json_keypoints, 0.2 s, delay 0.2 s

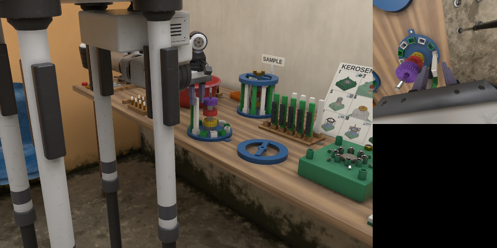R 518 197 152, 0 0 -100, -100 0 0, 34. Base. Camera -345 -803 558, 59 73 -35, 78 -63 0
{"arm": {"points": [517.7, 197.3, 271.8, 544.9, 197.4, 151.9, 491.1, 197.5, 151.7]}, "base": [0.0, 0.0, 0.000]}

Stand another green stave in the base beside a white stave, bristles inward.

{"arm": {"points": [528.9, 192.1, 329.2, 556.1, 192.1, 209.3, 502.4, 192.3, 209.2]}}
